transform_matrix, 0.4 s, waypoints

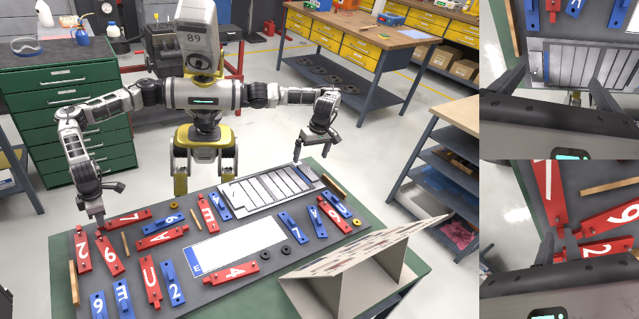R 505 -327 61, -1 0 -100, 91 40 -1, 19. L 320 399 184, 0 0 -100, 24 -97 0, 110. Base. Camera 1159 27 860, -77 10 -63, 7 100 7
right matrix: -0.404 0.915 -0.007 0.505 0.915 0.404 0.002 -0.327 0.005 -0.006 -1.000 0.061; gripper: 0.019
left matrix: 0.970 0.244 -0.001 0.320 0.244 -0.970 -0.003 0.399 -0.002 0.002 -1.000 0.184; gripper: 0.110
base: 0.000 0.000 0.000

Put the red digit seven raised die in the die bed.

right matrix: -0.404 0.915 -0.003 0.508 0.915 0.404 0.000 -0.331 0.001 -0.003 -1.000 0.033
left matrix: 0.971 0.238 0.002 0.319 0.238 -0.971 0.005 0.399 0.003 -0.004 -1.000 0.186
base: -0.001 0.000 0.000
